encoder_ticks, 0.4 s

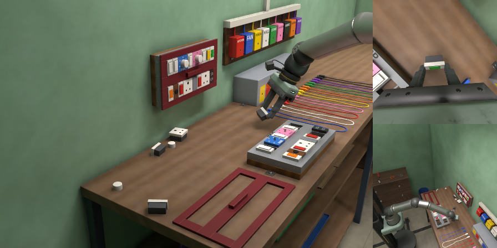R joints 28 56 -2 61 30 53 -99, 718 -270 61, 39 23 -89, 77 -61 18, 44. Torso joints 435. Base. Camera 199 909 546, 54 -74 -39, -81 -59 -1
2363,2682,2029,2741,2395,2651,926,44,435,0,0,2048

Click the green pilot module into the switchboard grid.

2116,2565,1804,2932,2121,2552,961,34,434,0,0,2048
